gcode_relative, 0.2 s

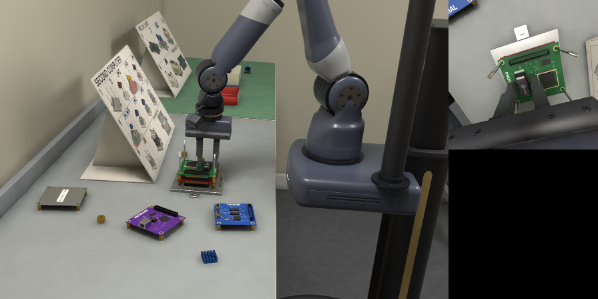R 384 90 59, 1 0 -100, 100 0 1, 27. Base. Camera 263 1322 605, 6 -92 -38, -100 -8 4

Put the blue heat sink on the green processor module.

G91 G1 X0.4 Y0.3 Z1.4
